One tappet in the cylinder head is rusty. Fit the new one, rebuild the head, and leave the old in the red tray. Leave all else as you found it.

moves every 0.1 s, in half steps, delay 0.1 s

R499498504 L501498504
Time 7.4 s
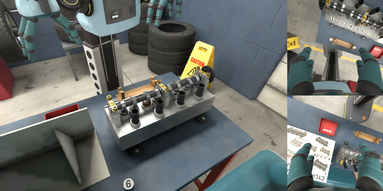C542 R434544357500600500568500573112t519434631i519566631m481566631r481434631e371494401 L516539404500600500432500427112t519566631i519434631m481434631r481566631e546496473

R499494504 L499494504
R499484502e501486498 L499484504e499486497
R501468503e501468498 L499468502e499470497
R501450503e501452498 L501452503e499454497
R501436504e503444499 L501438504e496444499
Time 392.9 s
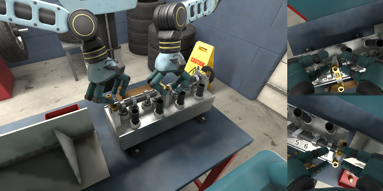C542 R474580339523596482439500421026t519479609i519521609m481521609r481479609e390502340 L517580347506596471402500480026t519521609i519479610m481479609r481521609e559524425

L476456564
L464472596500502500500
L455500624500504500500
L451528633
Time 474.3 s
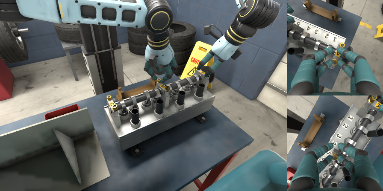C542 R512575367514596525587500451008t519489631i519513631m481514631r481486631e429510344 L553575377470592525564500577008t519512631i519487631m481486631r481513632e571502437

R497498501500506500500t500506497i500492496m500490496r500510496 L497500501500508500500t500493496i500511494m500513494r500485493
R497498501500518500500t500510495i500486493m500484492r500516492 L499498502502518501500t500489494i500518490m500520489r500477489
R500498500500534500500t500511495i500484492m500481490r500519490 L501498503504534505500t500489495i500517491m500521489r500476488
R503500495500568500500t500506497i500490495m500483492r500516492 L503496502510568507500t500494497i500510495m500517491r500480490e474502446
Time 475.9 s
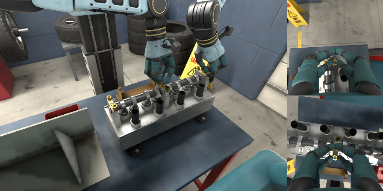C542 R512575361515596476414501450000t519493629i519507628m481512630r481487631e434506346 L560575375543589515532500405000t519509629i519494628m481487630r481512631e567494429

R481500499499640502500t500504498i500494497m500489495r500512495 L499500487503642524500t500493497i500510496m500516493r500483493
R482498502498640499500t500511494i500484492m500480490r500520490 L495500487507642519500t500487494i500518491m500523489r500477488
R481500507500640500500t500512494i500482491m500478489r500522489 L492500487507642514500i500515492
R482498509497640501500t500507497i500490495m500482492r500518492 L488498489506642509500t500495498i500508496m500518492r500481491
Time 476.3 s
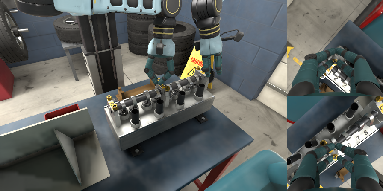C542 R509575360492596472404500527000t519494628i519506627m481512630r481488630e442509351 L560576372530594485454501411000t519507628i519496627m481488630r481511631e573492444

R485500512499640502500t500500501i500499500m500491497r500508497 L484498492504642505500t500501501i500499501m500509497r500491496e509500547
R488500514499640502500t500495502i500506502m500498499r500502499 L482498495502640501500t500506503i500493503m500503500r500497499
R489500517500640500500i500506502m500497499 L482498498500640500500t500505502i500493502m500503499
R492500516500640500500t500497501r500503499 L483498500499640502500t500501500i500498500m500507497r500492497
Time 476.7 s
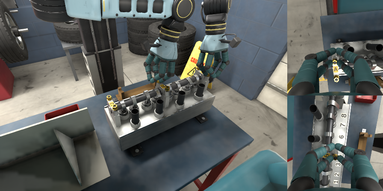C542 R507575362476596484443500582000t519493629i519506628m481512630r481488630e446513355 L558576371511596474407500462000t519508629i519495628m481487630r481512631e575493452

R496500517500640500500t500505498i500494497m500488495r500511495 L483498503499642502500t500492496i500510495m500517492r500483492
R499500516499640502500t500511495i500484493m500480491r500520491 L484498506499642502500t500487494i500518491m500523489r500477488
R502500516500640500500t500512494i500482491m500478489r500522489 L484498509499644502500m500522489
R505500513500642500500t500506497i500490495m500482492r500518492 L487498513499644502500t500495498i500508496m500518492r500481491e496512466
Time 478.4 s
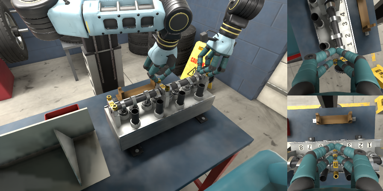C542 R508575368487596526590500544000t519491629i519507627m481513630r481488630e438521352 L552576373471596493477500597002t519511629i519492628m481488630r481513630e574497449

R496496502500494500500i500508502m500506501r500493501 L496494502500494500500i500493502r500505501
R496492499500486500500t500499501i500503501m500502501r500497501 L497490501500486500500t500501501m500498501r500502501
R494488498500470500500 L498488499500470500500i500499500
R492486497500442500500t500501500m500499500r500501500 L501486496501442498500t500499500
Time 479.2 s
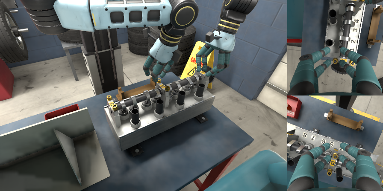C542 R507573366477596517560500580022t519481631i519519631m481518631r481481631e443518353 L553574372478596482435500576022t519519631i519481631m481482631r481519631e575495453

R494498484500360500500 L511496495499358502500
R498498484500360500500 L511498498499358502500
R500498486500358500500 L512498501497358501500e498502482
R502498487499358502500 L512498503498358499500
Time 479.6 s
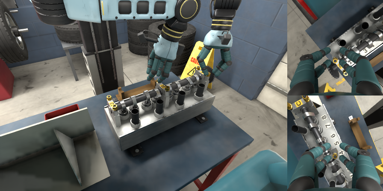C542 R506573364471596499496500600021t519482631i519519631m481518631r481482631e446514355 L556573370495596472402500518020t519518631i519482631m481482631r481518631e575493455

R506498487497358501500 L511496505498356499500
R508500491500360500500 L509496508496356495500
R512498493500360500500 L504496512492358490500
R511498495500358500500 L502496516491358482500e479496423
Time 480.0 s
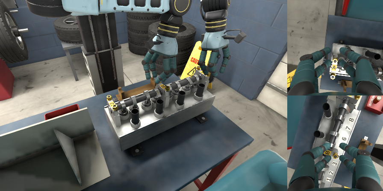C542 R508573361483596476419500559020t519482631i519518631m481518631r481482631e444509352 L559573371519596478425500434020t519518631i519482631m481482631r481518631e574493450

R513498499500358500500 L497496515491358477500e473496414
R512498503500358500500 L494496516496358473500e463502401
R511498505500360500500 L491496513502358472500e455512395
R510498509500360500500 L488496511505358475500e450514399
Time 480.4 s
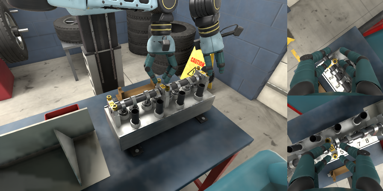C542 R511573360505596471402500483020t519482631i519518631m481518631r481482631e438506348 L560573374539592498495500400020t519518631i519482631m481482631r481518631e571493438

R509498511501358498500 L488496511508358481500e453518415
R508498513501358498500 L486496510508358488500e461526435
R504498515501358498500 L486496507506358494500e471530457
R503498517501360498500 L486498507504358498500e482532473
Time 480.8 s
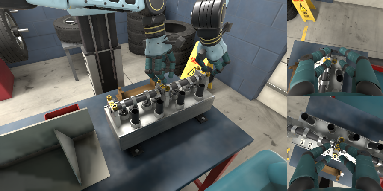C542 R513573362524596484444500417020t519482631i519518631m481518631r481482631e430504344 L559572376536587534568500427020t519518631i519482631m481482631r481518631e564496424

R500498517501360498500 L487498505500360500500
R496500517501360498500 L488500504496360499500
R494502516501358498500 L488504504488360499500
R493506514501364498500 L489508502483366496500
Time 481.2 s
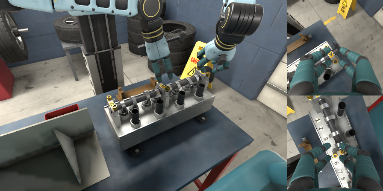C542 R514573365528596505520500402020t519482631i519518631m481518631r481482631e426505342 L556572377501586551600500498020t519518631i519482631m481482631r481518631e563500422

R491510513501378498500 L489512502481380492500
R491512510501404498500 L492512502484404492500
R493510507500436500500 L493508500489436495500
R493506503500462500500 L493504500494462498500
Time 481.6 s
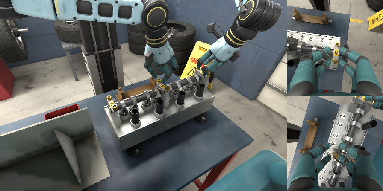C542 R512574367518596523578500438020t519482631i519518631m481518631r481482631e427508343 L554574377475591533578499562020t519518631i519482631m481482631r481518631e569502432

hold
hold
hold
hold
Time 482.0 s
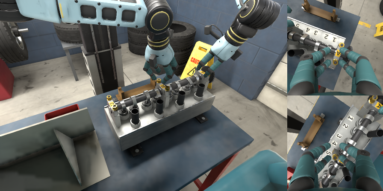C542 R512575367514596526588500452020t519482631i519518631m481518631r481482631e429509344 L553575377470592527567500575020t519518631i519482631m481482631r481518631e570502436

R496500502500498500500t500506500i500495500m500495500r500505500 Lt500495500i500504501m500506500r500495500
R496500502500496500500
Rt500506500i500495500m500495500r500505500 L497500501500502500500t500494500i500505500m500506500r500494500
Rt500504500i500495500m500495500r500505500 Lt500495500i500506500m500505500r500495500
R497498501t500503498i500496498m500495498r500505498 Lt500496498i500506497m500506497r500494497
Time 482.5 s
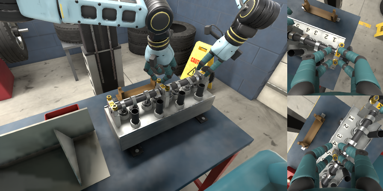C542 R512575368513596526588500453011t519487631i519514631m481514631r481486631e429510344 L553575377470592526567500575012t519513631i519485632m481487632r481514631e570502436

R497498501500502500500t500507496i500490495m500488495r500511495 L497498501500504500500t500493496i500513494m500514493r500486493
R497498501500504500500t500511494i500484492m500482491r500518491 Lt500499500i500501500m500502499r500496499
R497498501500508500500t500511495i500484492m500479490r500520490 L499498502500508500500t500501502m500502500r500496500
R498498499500518500500t500506497i500489495m500482491r500517491 L499498502502518501500r500495500
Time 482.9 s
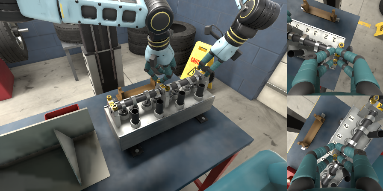C542 R512575368513596526588500453000t519494628i519506628m481512631r481488631e429510344 L553575377470592527568500573000t519508629i519493628m481488631r481513631e570502435

R499498497500534500500t500500501i500499500m500492497r500507497 L501498503505534503500r500494499
R503498495500568500500t500496502i500504502m500497499r500503499 L503498502511568505500m500504499r500493499
R506498492498602499500i500504501 L504498501516602508500m500505499r500493498
R505498489498626499500i500503501 L504498501518626505500m500506499e454496425
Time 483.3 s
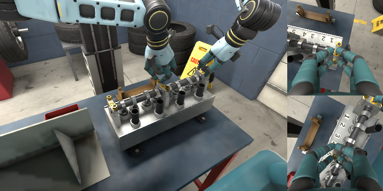C542 R513575367518596523578501438000t519493629i519507629m481513631r481488631e428509343 L554575377474590534580500560003t519510631i519490631m481487632r481513632e568502432

R503498485499636497500t500504498i500494497m500488495r500512495 L506498499517636504500m500506498r500493497
R500498486501640498500t500511495i500484492m500479490r500521490 L506498499512640501500m500506498r500492497
R497498486501640498500t500512494i500482491m500477488r500523488 L507498497507640497500m500506498r500491497
R495500487501640498500t500507497i500489495m500482491r500520491 L507498497502640497500m500507498
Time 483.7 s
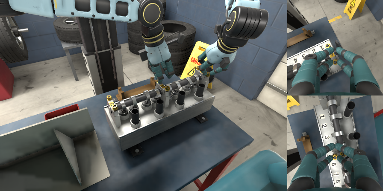C542 R514575364528596505517500401000t519494629i519506628m481511631r481487631e426506342 L557575377503586550600500493004t519510631i519490631m481488632r481513632e562501422

R492500487498642499500t500500499i500499499m500492496r500510496 L505498496500640500500m500507497r500490496
R489500488498642499500t500496502i500506502m500498499r500504499 L506498494497642505500m500508497e523464537
R488500489498642499500 L504500493492642512500m500509497r500490496e532464556
R486498493498642499500t500497501i500504501m500497499 L506500492492640519500m500509496r500490496
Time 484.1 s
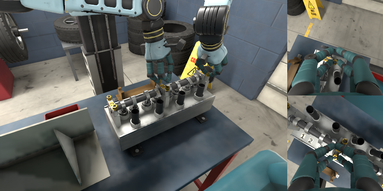C542 R513575362525596486450500413000t519493629i519506628m481511630r481487631e430505344 L559575377535586537572500431004t519510631i519490631m481487632r481512632e564497424

R484498494500642500500t500504497i500494497m500488495r500513494 L504500491494640523500m500510496r500490496
R483500496500642500500t500511494i500484492m500480490r500522489 L501500488500640524500m500511496
R481500499499642502500t500512494i500482491m500478488r500524488 L497500486505640525500r500489495
R482500502497640501500t500507497i500489495m500482491r500519491 L495500487508640520500m500512495e523498573
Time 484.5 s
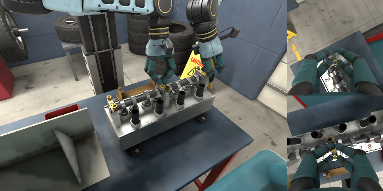C542 R510575360505596472401500485000t519494628i519506627m481511630r481488630e438508348 L560575374539592497491501400004t519510631i519490631m481487632r481512632e570493437

R481500507497640501500t500500501i500499500m500491497r500509497 L492500487507638514500e517498564
R482504509499640502500t500495502i500506502m500502501r500497501 L488500489504638508500m500513495
R485506512499642502500 L484500492502640504500m500513495r500488495
R488506514500642500500t500497501 L483498493501640503500m500514494
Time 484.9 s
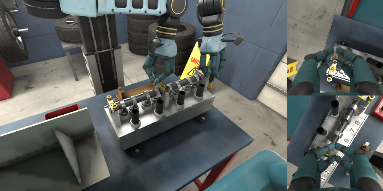C542 R508574361483596477420500560000t519492629i519507628m481507628r481493628e444511353 L559576371519596478423501436004t519510631i519490631m481487632r481512632e574492449

R490506515500642500500t500504498i500494497m500494498r500506498 L482498498499640502500
R492506516500640500500t500506497i500491496m500493497r500507497 L483498500499640502500m500515494r500487495e504508519
R496506517499640502500t500507497i500490496m500492497r500508497 L483498503498640499500r500487494e501506506
R499506516499640502500i500493497m500490496r500510496 L484498506498640499500m500516493
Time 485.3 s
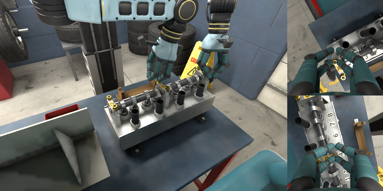C542 R506575364472596496487500599000t519493628i519506627m481507628r481493628e446515355 L556576370497596472401500510004t519510631i519490631m481487632r481511632e575494455

R502506516502642501500t500499501i500502501m500499500r500501500 L484498509500640500500
R505506513502642501500t500497502i500505502m500502501r500498501 L485498512500642500500m500516493r500486494
R507506512502634501500 L487498513499634502500
R504506508502598501500t500501500i500499500m500498500r500502500 L491498510499598502500m500517492r500485493
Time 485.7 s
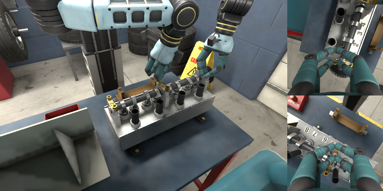C542 R507575367477596517562500579000t519492629i519507628m481507628r481493628e443519354 L553576372478596482437500578004t519510631i519490631m481488632r481512632e575496453

Rt500508496i500489495m500490496r500510495
Rt500512494i500482491m500483492r500517492 L496498502500522500500
Ri500484492r500517491 Lm500518492r500484493
R494506501501502498500t500503498i500494497m500491496r500509496
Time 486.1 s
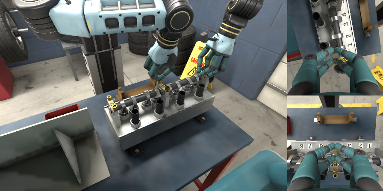C542 R508575368486596525589501546000t519494628i519506627m481507628r481493628e439521352 L552576373471596492474500597004t519510631i519490631m481488632r481512632e574498449

Rt500496502i500504502m500501501r500499501
Rt500496502i500506502m500502501r500498501 Lr500483492
Lm500519492
Rt500501500i500499500m500498500r500502500 Lm500519491r500482492
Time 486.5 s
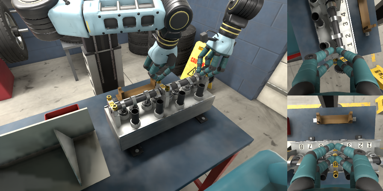C542 R508574368487596526589500545000t519491629i519508628m481507628r481493629e438522352 L552576373472596493475500597004t519510631i519490631m481488632r481512632e574498449

Rt500505498i500493497m500494498r500506498 Lt500506500i500495500m500514492r500488493
Rt500502498i500496498m500498499r500502499 Lt500509500i500492500m500510493r500491493
Rt500494501i500506502m500505502r500494502 Lm500509493r500492493
R496506502500498500500t500489502i500512503m500510502r500489502 L497496501500498500500m500507494r500493494
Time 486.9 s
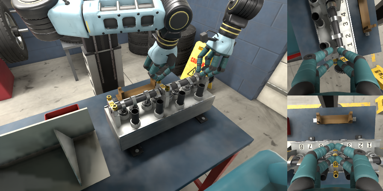C542 R508574368487596526589500545000t519493629i519506628m481507628r481494628e438522352 L552576373472596493475500597012t519514631i519486631m481488631r481513631e574498449

R496504502500496500500m500512503r500487503 Lm500506495r500494495
R496502502500494500500m500513504r500487503 L497492501500496500500m500505496r500495497
R497498501503490499500m500514505r500494502 L497492501500492500500m500503498r500496498
R497492501503474499500m500510502r500499500 L498492499500476500500m500500501r500499500e501492503
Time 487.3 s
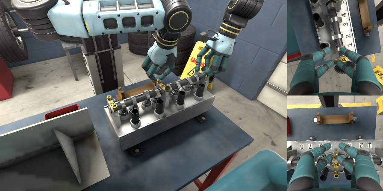C542 R508575368486596525589501546018t519483631i519517631m481514630r481483631e439522352 L552575373471596492474500597020t519518631i519482631m481490627r481511627e574498449

R495488497500454500500m500501500 L501488496500454500500m500495503r500502502e501484513
R491488496500420500500m500497499 L502488494500420500500m500492504r500507504
R488490492500392500500 L506488492500392500500m500492504r500508504
R490492491500372500500 L507492493500372500500
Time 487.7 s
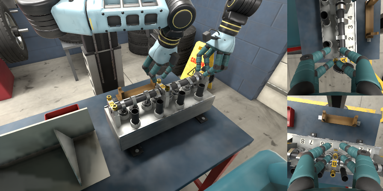C542 R507574367481596522576500565020t519482631i519518631m481521632r481481631e441520353 L553574372474596486453500588020t519518631i519482631m481488629r481512628e575496452

R492494487500362500500e530456513 L510496492500362500500
R494498484500360500500e523454508 L511498495500360500500m500498500
R495498482500358500500e513460502 L512498496498358499500e501496498
R497498483500358500500e504472498 L512498501498358499500e497504486
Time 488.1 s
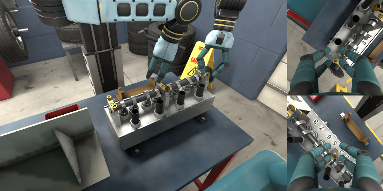C542 R506573365471596504512500599020t519482631i519518631m481519631r481482631e446514355 L555573371490596473406500534021t519519631i519482631m481482631r481518631e575493455

R502498487500358500500 L511496502498358499500
R505498489500358500500 L511496505498358499500
R509498490498360499500 L510496507497358498500
R510498492500360500500 L507498512493356493500
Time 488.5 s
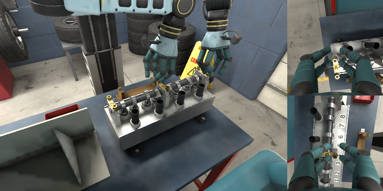C542 R507573361477596482437500578020t519482631i519518631m481519631r481482631e445509353 L558573371512596475410500457021t519519631i519482631m481482631r481518631e575493452

R511498495500360500500 L503498514491356484500e484496434
R511498498500358500500e460490473 L499496516491358477500e473496414
R512500501500358500500e452496470 L494494516495358472500e467500406
R512500503500358500500e451494472 L491494513500358471500e457506396
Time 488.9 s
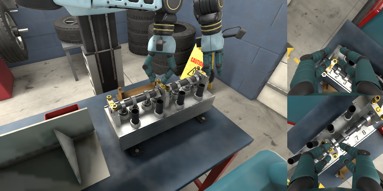C542 R510573360497596471400500509020t519482631i519518631m481519631r481482631e440506349 L560573373533594490469501405021t519519631i519482631m481482631r481518631e572493443

R513500506500358500500 L489496512505358472500e451514397
R510498509501360498500 L488498511507358478500e451514409
R508498513501360498500 L486498510507358486500
R506498516501360498500 L487496508504358493500
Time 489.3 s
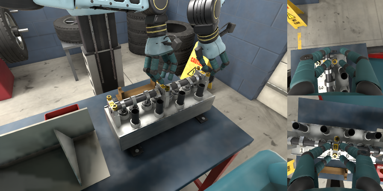C542 R512573361518596478424499435020t519482631i519518631m481519631r481482631e433505345 L560572376542588523547500412021t519519631i519482631m481482631r481518631e566494427

R503498517501358498500 L486498507504358498500
R500498517501358498500 L488498507502360501500
R498498518501358498500 L487500505499360502500
R494502516501358498500 L488502504491360499500
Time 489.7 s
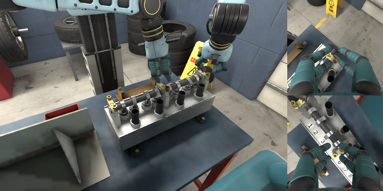C542 R514573363528596495484500401020t519482631i519518631m481519631r481482631e427504342 L557572377519586548593500463021t519519631i519482631m481482631r481518631e562499421

R494504516501362498500 L488506504483362496500
R491508513503374499500 L489510502481374492500
R491512513503392499500 L490512501482392490500
R492510509501422498500 L491510499487424494500e524496547
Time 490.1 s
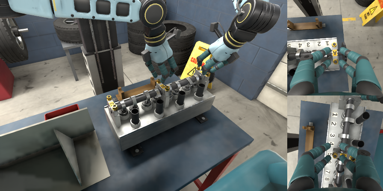C542 R513574366522596519565500424020t519482631i519518631m481519631r481482631e427507343 L554573377479589540588499547021t519519631i519482631m481482631r481518631e567502429

R492508504501452498500 L493508500493452496500
R494504501500476500500 L494502501497476498500
R494500501500490500500 L496500499
hold
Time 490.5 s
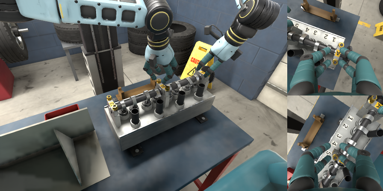C542 R512575368514596526588500452020t519482631i519518631m481519631r481482631e429510344 L553575377471592526566499575021t519519631i519482631m481482631r481518631e570501435

hold
hold
R497500501500502500500t500504500i500496500m500495500r500505500 L498498503500504500500t500494499i500505500m500504500r500495500
R497500501500504500500 L499498502500506500500
Rt500504500i500496500m500495500 L497498501500506500500t500494500i500505500m500504500r500495500
